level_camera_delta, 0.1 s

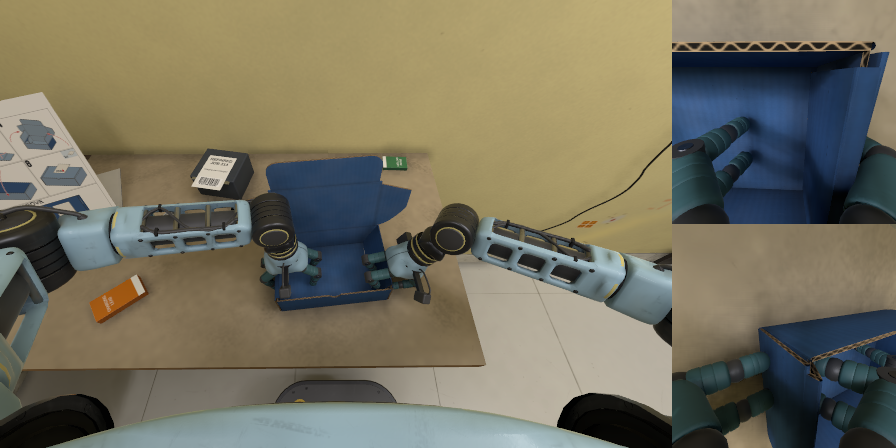R 94 582 243, -46 88 -4, -88 -47 -9, 22, tips 19 -18 107, 19 20 108, -19 21 109, -19 -16 106. L -93 588 256, 4 100 0, -99 4 -11, 66, tips 18 42 128, 19 -40 130, -19 -40 125, -19 42 128. Base. Head 0 56. Camera 602, 0 83 56, 100 0 0

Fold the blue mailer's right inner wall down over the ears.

R502505500500500494483t500502499i500492496m500492495r500506498 L500509499500500503506t500500500i500494502m500500500r500500500 B500500500
